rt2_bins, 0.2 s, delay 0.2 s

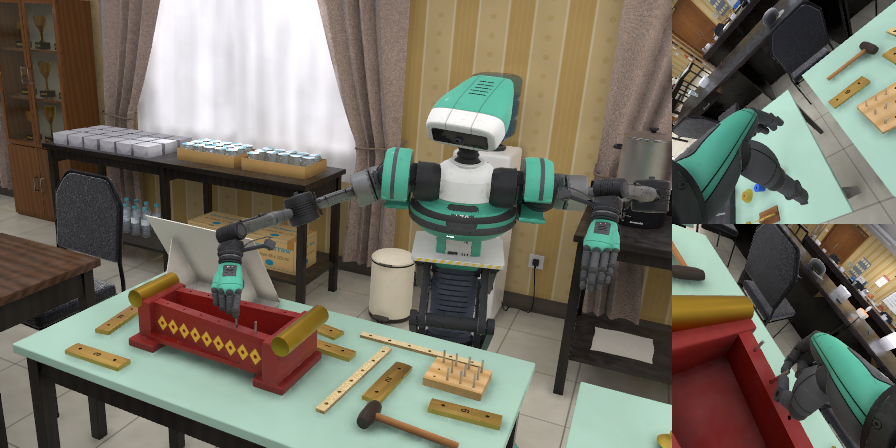R 564 -540 158, 10 4 -99, 96 27 11, 0, tips 18 37 106, 19 53 108, 7 44 64, -10 42 57, -21 41 52. L 437 300 320, 0 0 -100, -97 24 0, 96, tips 15 12 123, 21 -106 124, 4 -106 125, -13 -107 122, -28 -104 102. Base. Camera 1902 -36 867, -94 -18 -30, -20 98 4

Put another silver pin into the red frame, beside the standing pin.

0 127 128 125 128 128 128 255 128 128 128 128 128 128 128 128 128 128 128 128 128 128 128 128 128 128 128 128 128 0 128 128 128 128 128 128 128 128 128 128 128 128 128 128 128 128 128 128
